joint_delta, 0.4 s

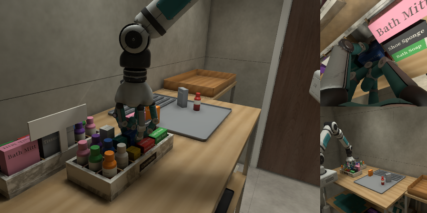R joints -19 46 88 0 45 -152, 629 200 80, 1 1 -100, -99 16 -1, 40, tips 0 -31 147, -21 7 91, 16 22 146, -16 22 146, 14 4 118. Torso joints 721. Base. Camera 377 707 354, 32 -89 -32, -94 -35 5

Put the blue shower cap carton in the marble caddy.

R500499500500501500506t500500500i500499502m501502500r497505501l503501496
